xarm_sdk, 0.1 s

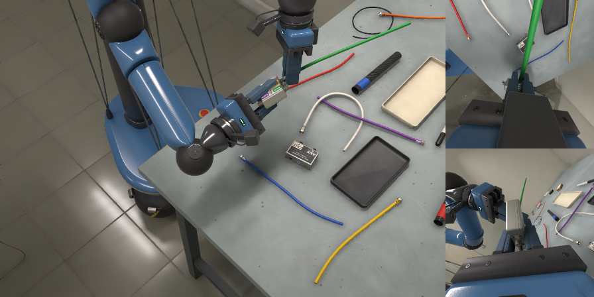R 569 -163 223, 17 98 13, 70 -3 -71, 24. L 575 -106 222, 18 -20 -96, 73 -63 26, 10. Base. Camera 876 -720 932, -35 44 -83, 79 61 -1
right.set_servo_cartesian([569.1, -162.9, 223.4, -79.9, -43.8, -17.1])
right.set_gripper_position(217)
left.set_servo_cartesian([574.9, -106.0, 222.2, 164.7, 2.1, 48.7])
left.set_gripper_position(94)
base.move(0.0, 0.0, 0.0)

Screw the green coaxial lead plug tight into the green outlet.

right.set_servo_cartesian([567.7, -160.0, 224.3, -80.2, -43.8, -16.1])
right.set_gripper_position(8)
left.set_servo_cartesian([571.7, -104.0, 221.3, 173.1, 3.1, 53.2])
left.set_gripper_position(4)
base.move(0.0, 0.2, 0.0)
